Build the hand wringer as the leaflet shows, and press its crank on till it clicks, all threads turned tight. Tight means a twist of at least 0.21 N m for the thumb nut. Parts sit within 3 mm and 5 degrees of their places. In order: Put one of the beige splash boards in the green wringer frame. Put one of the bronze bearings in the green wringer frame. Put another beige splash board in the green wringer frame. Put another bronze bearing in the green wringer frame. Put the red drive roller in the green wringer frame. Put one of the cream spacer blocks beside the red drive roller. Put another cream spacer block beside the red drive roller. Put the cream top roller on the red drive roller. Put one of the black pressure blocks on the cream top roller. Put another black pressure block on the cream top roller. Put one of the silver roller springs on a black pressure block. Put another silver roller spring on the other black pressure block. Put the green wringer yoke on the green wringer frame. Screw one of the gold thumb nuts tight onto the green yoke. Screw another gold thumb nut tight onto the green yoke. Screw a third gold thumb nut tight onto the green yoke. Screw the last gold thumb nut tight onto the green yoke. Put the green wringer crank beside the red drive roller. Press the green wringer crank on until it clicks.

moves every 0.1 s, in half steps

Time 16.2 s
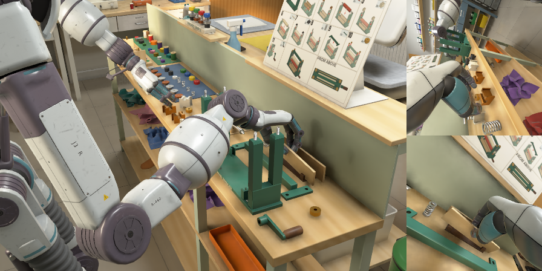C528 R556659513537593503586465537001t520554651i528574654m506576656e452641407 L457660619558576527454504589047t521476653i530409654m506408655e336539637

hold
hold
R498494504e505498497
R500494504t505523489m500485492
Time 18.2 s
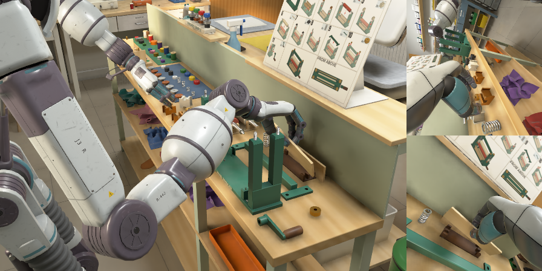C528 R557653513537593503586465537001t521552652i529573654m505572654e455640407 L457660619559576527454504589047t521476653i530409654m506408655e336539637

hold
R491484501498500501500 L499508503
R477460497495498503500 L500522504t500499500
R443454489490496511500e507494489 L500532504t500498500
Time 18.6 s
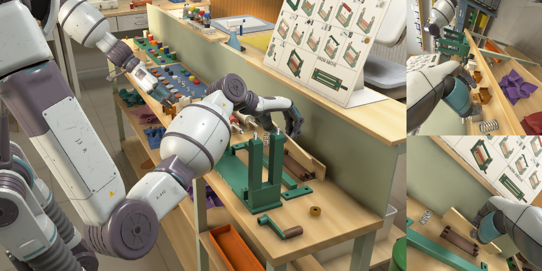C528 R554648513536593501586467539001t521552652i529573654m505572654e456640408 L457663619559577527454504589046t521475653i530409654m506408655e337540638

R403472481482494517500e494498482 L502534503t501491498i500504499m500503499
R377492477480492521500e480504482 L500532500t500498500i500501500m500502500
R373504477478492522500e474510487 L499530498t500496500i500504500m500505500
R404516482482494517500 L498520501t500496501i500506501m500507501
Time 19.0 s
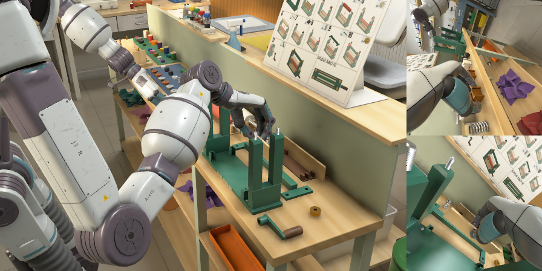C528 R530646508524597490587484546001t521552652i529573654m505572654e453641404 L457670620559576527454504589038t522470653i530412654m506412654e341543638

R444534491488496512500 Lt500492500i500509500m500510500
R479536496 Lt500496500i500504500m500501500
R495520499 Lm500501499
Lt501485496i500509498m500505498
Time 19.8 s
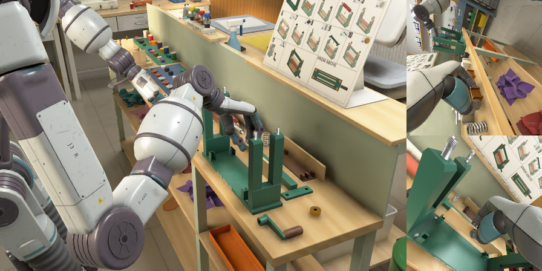C528 R526651507520597487587488548001t521552652i529573654m505572654e449642402 L457670620559576527454504589027t522465653i530417654m506417654e341543638

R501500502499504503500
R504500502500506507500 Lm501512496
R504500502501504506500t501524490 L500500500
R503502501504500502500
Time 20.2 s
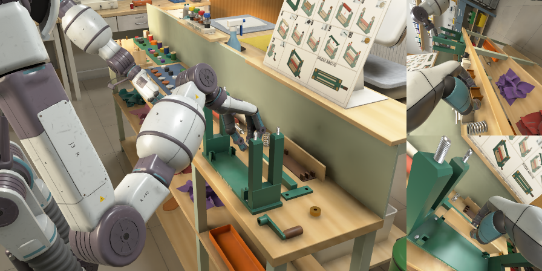C528 R526652507516598487589491545001t521551652i529573654m505572654e450642405 L457670620559576527454504589027t522465653i529417654m506417654e341543638

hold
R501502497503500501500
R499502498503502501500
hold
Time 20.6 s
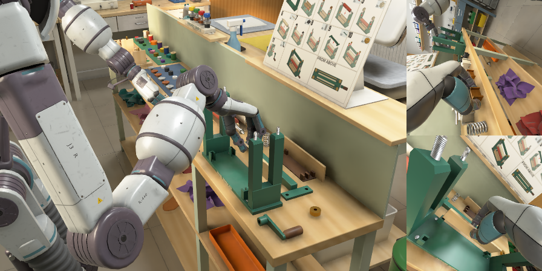C528 R526652507516598489589491545001t521551652i529572654m505572654e449642404 L457670620559576527454504589027t522465653i529417654m506417654e341543638

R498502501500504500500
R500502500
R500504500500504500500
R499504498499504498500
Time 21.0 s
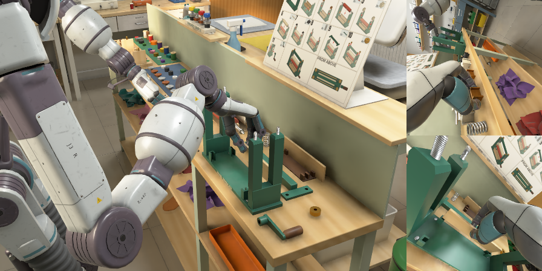C528 R526653507516598488590490543001t521551652i529572654m505572654e448643405 L457670620559576527454504589027t522465653i529417654m506417654e341543638

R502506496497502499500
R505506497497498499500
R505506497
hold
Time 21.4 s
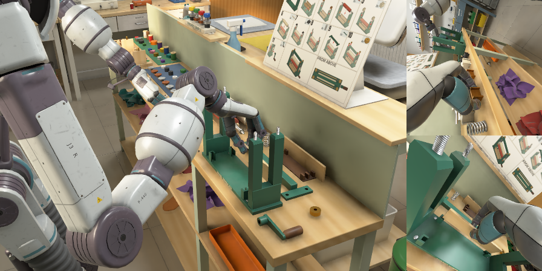C528 R526653507517598487590490543001t521551652i529572654m505572654e448642405 L457670620559576527454504589027t522465653i529417654m506417654e341543638

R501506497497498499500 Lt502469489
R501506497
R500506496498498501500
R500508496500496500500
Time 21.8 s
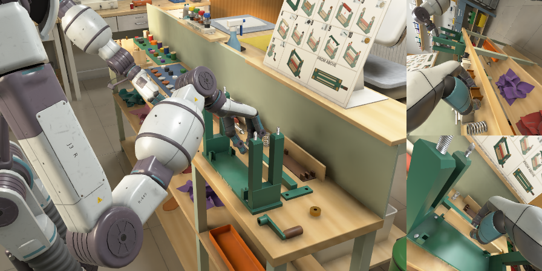C528 R526653507517598486589491544001t521551652i529572654m505572653e448642404 L456670620559576527454504589027t522465653i529417654m506417654e341543638

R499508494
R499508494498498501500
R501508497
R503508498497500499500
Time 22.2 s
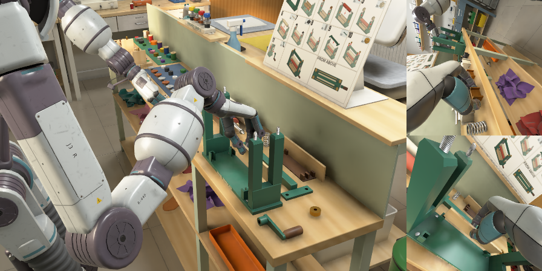C528 R526654506518597486588491546001t521551652i529572654m505571653e448642403 L456670620559576527454504589027t522465653i529417654m506417654e341543638

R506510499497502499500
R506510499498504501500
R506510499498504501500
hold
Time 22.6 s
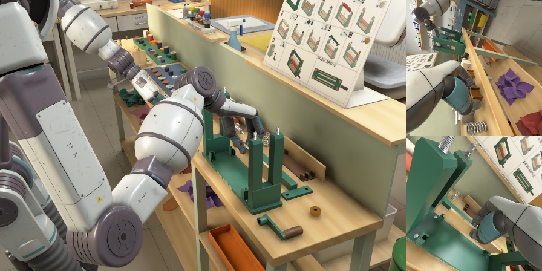C528 R526654507518597485589490544001t521551652i529572653m505571653e448642405 L456670620559576527454504589027t522465653i529417654m506417654e341543638

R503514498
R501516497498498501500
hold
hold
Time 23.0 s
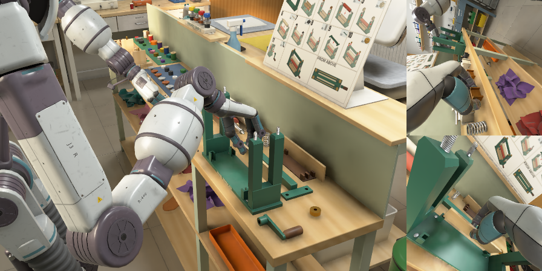C528 R526654507518597485589490544001t521551652i529572653m505571653e448642405 L456670620559576527454504589027t522465653i529417654m506417654e341543638

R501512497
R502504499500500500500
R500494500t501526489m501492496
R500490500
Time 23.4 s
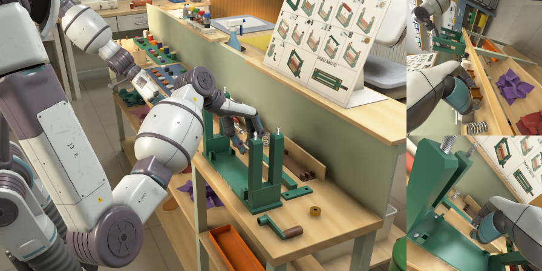C528 R526653507518597485589490544001t521550652i529572653m505572653e448643405 L457670620558576527454504589027t522465653i529417654m506417654e341543638

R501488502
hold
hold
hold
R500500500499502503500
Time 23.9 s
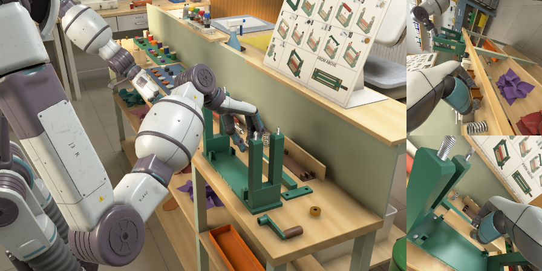C528 R526652507518597485589490544001t521550652i529572653m505572653e449642405 L457670620559576527454504589027t522465653i529417654m506417654e341543638

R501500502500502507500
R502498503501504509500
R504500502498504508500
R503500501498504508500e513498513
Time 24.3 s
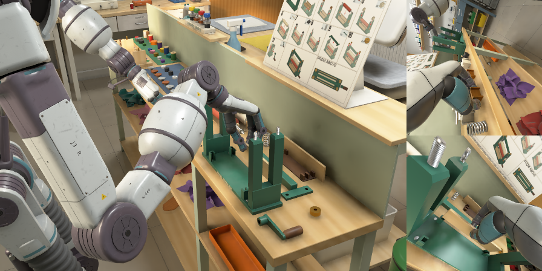C528 R526652507513598484590495542001t521550652i529572653m505572653e450642409 L457670620559576527454504589027t522465653i529417654m506417654e341543638

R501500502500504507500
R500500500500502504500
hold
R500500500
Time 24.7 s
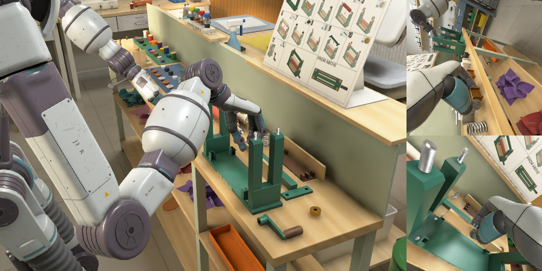C528 R526652507509598484591498541001t521550652i529572653m505572653e451642410 L457670620559576527454504589027t522465653i529417654m506417654e341543638

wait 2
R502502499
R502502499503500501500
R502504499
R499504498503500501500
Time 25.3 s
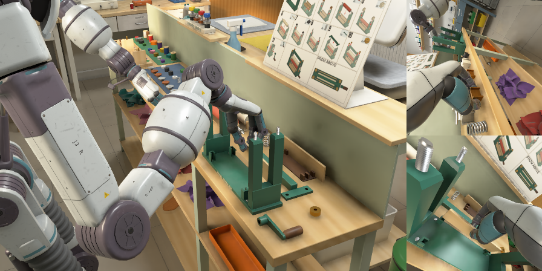C528 R526652507509598485591498541001t521550652i529572653m505572653e451642410 L457670620559576527454504589027t522465653i529417654m506417654e341543638

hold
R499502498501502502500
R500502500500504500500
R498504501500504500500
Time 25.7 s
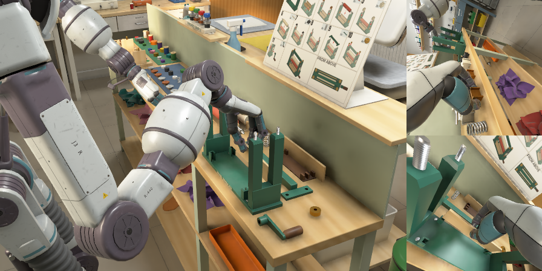C528 R526653507508599485592498540001t521550652i529572653m505572653e450643410 L457670620559576527454504589027t522465653i529417654m506417654e341543638

R497504499500504500500
R499504498500504500500
R503504498499502498500
R505506497497498499500
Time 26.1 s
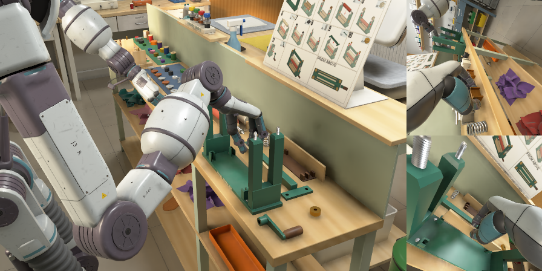C528 R526653507508599485593498538001t521550652i529571653m505572653e450643410 L457670620559576527454504589027t522465653i529417654m506417654e341543638

R505506497497498499500
R502504499497498499500 Lt501469489i501521493
R499502498
R498502497497498499500
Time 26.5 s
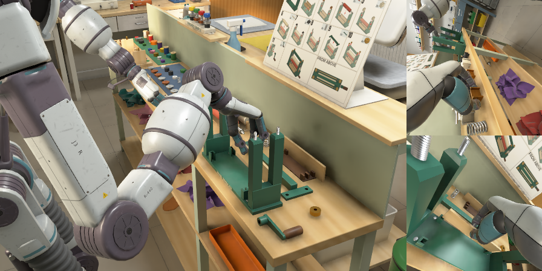C528 R527654507509598483592498539001t521550652i529571653m505572653e450643410 L457670620559576527454504589027t521465653i530418654m506417655e341543638

R498502497499496498500
R498502497
R498504497500496500500
hold
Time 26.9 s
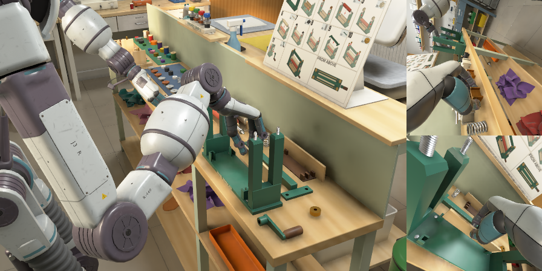C528 R526654506510598483591498541001t521550652i529572653m505572653e450642408 L457670620559576527454504589027t521465653i530418654m506417655e341543638

R499502498497500499500
R502502499
R503502498497502499500
R504502500
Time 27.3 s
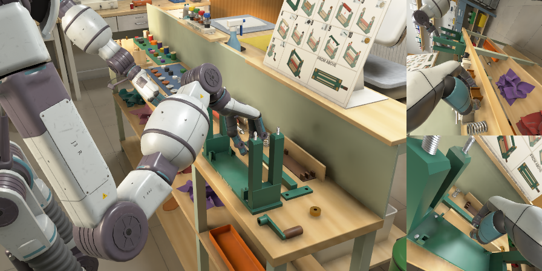C528 R526655507510598482591498541001t521550652i529571653m505572653e450642409 L457670620559576527454504589027t521465653i530418654m506417655e341543638

R504502500498504501500
hold
R502504499
R499506498499498498500 Lt503469489i499520494m500512496
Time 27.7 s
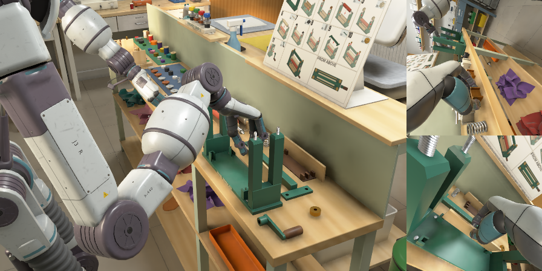C528 R527655507509598481592499539001t521550652i529571653m505572653e450643410 L457670620559576527454504589027t521465653i530418654m506417655e341543638

hold
hold
hold
R500512500
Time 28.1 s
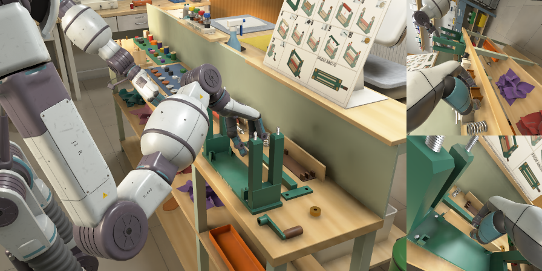C528 R526656507510598481592498540001t521550652i529571653m505572653e450643410 L456670620559576527454504589027t521465653i530418654m506417655e341543638

R498522501
R500528500
R500522500
R500512500
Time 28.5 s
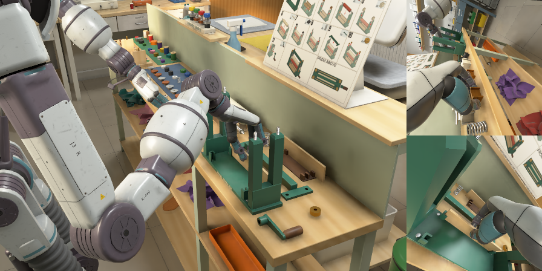C528 R526660507510598481592498540001t521550652i529571653m505572653e448643409 L457670620559576527454504589027t521465653i530418654m506417655e341543638

hold
R500502500
hold
Rt501520492i500486495m501494498
Rt500507497i500495498m500498499
Rt500499500i500501500m500501500
hold
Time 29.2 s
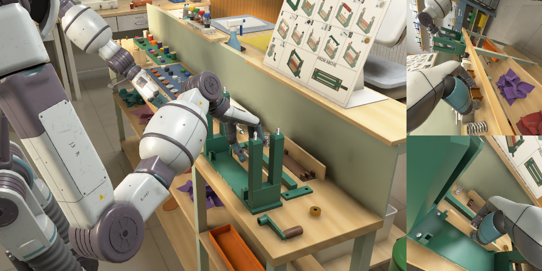C528 R526660507510598481592498540005t521548653i529573654m506573654e448643409 L457670620559576527454504589027t521465653i530418654m506417655e341543638

R500500500i500501500m500501500
Rt500499500m500501500
R500494500t500498500i500503500m500503500
R500474500t500490500i500508500m500507500
R504450502502498496500t501494500i500504500m500502500e521492504
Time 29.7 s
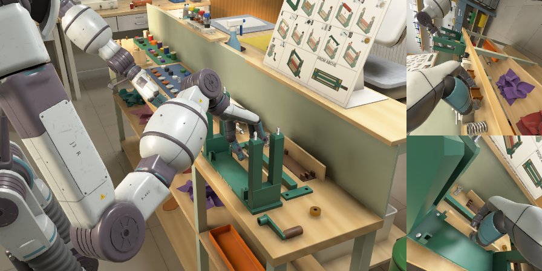C528 R526659507510598481592498540011t521545653i529577654m506577654e449643409 L457670620559576527454504589027t521465653i530418654m506417655e341543638

R519444509509492483500t501493501i500505501m500504501
R540454513515488470500t501496501
R568470518521492460500t500496500m500502500
R594480521525498455500i500499500m500499500
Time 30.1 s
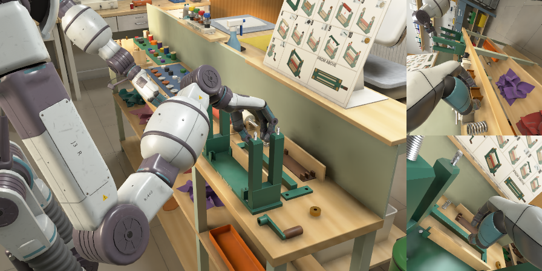C528 R537648511532594493586474543023t521537653i529581655m506580654e451641405 L457670620559576527454504589027t521465653i530418654m506417655e341543638

R606492523525502455500e499498487
R606502523525502455500i500498500e500498493
R593524520522494462500
R571548514515486470500
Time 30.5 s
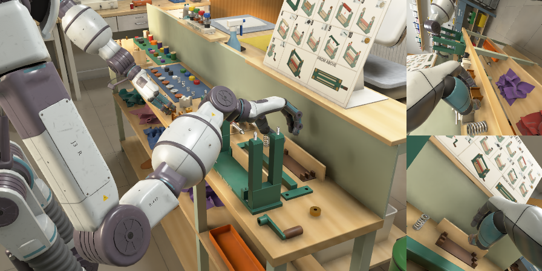C528 R557648516554584506577448538022t521537653i529580654m506579654e452641403 L457670620559576527454504589027t521465653i530418654m506417655e341543638

R546552508510488482500
R526544505
R512526505
hold
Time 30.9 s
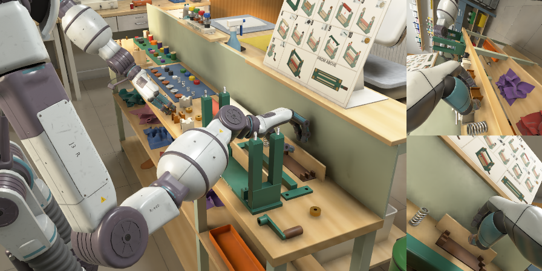C528 R564657517560579512570441539022t521537653i529579654m506579654e451641403 L457670620559576527454504589027t521465653i530418654m506417655e341543638

Lt504469489
hold
hold
R507508505
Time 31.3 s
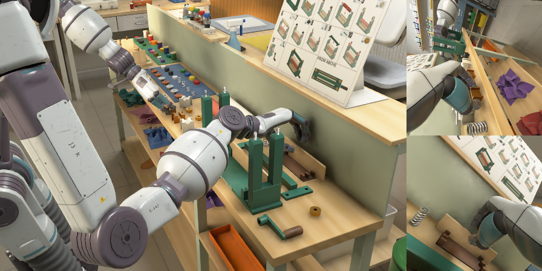C528 R564657517560579512570441539022t521537653i529579654m506579654e451641403 L457670620559576527454504589027t522465653i530418654m506417655e341543638

R516516507
R513520506
R506522503
R502522499
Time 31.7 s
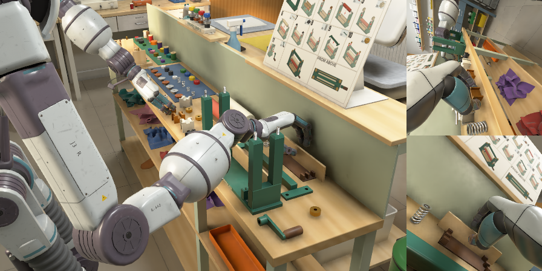C528 R566661518560579512570441539022t521537653i529579654m506579654e451641405 L457670620559576527454504589027t522465653i530417654m506417655e341543638

R502520499e497502499
R500518500e499500498
R500516500t500501500i500499500m500499500
R500508500498502504500m501500500
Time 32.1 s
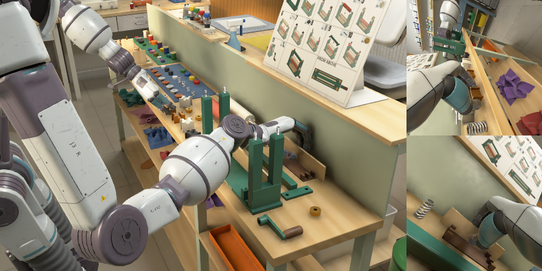C528 R566664518560579512570441539021t521537653i529579654m506579654e450642405 L457670620559576527454504589027t522465653i530417654m506417655e341543638

R500502500496502509500t501506499i500496499m500498499
R501496502494504513500t500502500i500498500m500497500
R503498501495504515500t500503500i500496500m500496500
R501496502495504512500t500502501m500496501
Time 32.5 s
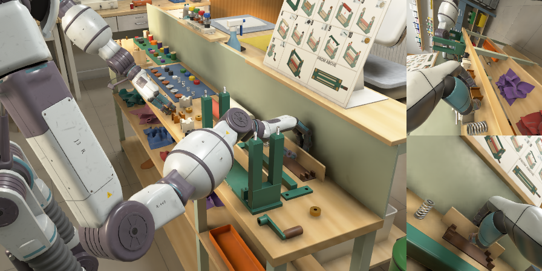C528 R566664518553584508576448539015t522540653i529575654m506575654e454641407 L457670620559576527454504589027t522465653i530417654m506417655e341543638

R500496500496502509500i500496500m500496500
R498498501497502506500t500503500i500496500m500495500
Rt500505500i500496500m500495500
Ri501495500m500498500
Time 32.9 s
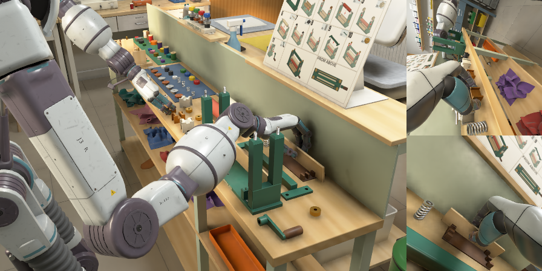C528 R566664518550586506578452539007t522544653i529571655m506571655e456640408 L457670620559576527454504589027t522465653i530417654m506417655e341543638

Rt500504500i501500500m500501500
Rt500504499i500497499m500497499
Rt501511496i499493497m500494498
Rt502518493i499487495m500491496
R500496500t503527488i499481492m501489494
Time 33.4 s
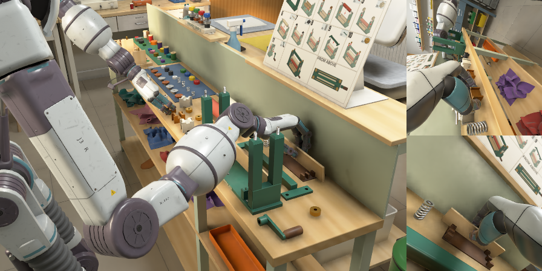C528 R566664518550586506578452539003t522547653i529570654m505570655e456640408 L457670620559576527454504589027t522465653i530417654m506417655e341543638

R500492500t503529487i500480491m501489494
R500486500t503529487i500480491m501488494
R498484501m501488495
R499484503
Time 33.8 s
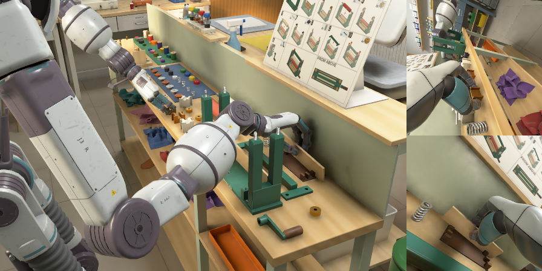C528 R566662518550587506579452539002t523547652i531569654m506569655e456640407 L457670620559576527454504589027t522465653i530417654m506417655e341543638

R499486503
R498486501
R500488500
R499490498
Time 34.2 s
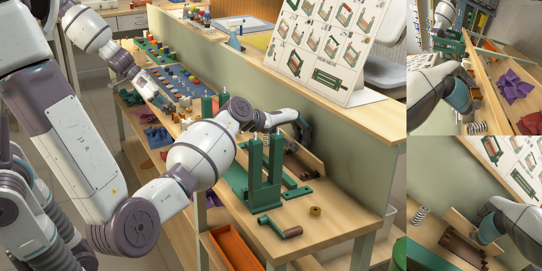C528 R566659518550586506578452539001t523547653i532568654m506568654e457640408 L457670620559576527454504589027t522465653i530417654m506417655e341543638

R499490498
R495490499
R495488499
R496492498
